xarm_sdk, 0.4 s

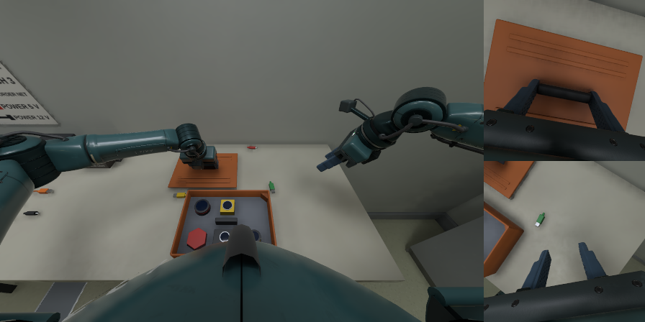R 425 -239 168, 29 30 -91, 73 -68 1, 46. L 535 143 31, 36 0 -93, -1 -100 0, 80. Base. Head 0 46. Camera 110 0 495, 70 0 -72, 0 -100 0
right.set_servo_cartesian([424.9, -239.4, 167.6, 179.5, -24.6, 47.2])
right.set_gripper_position(357)
left.set_servo_cartesian([535.1, 142.7, 30.5, 179.8, -21.1, -0.2])
left.set_gripper_position(615)
base.move(0.0, 0.0, 0.0)
head.move(-0.1, 45.9)

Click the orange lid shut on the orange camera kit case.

left.set_servo_cartesian([535.9, 142.1, 70.6, 179.8, -21.1, -0.2])
left.set_gripper_position(523)
head.move(0.0, 45.7)
